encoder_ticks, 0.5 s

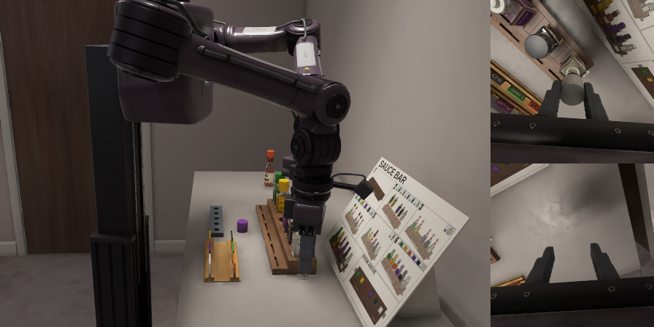R joints 107 78 -124 113 -73 -4 -48, 386 -378 1057, 0 0 -100, -15 -99 0, 50. L joints 96 -4 -114 91 -65 5 57, 389 -76 1038, 0 0 -100, 79 -61 0, 30. Torso joints 916. Base. Camera 336 -1091 1432, -9 96 -27, 99 10 3
3266,2935,637,3330,1221,2008,1499,50,3142,2006,747,3086,1308,2110,2698,30,916,0,0,2048

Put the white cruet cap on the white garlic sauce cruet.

3266,2935,637,3331,1220,2008,1499,50,3121,1999,731,3071,1322,2094,2691,0,916,0,0,2048
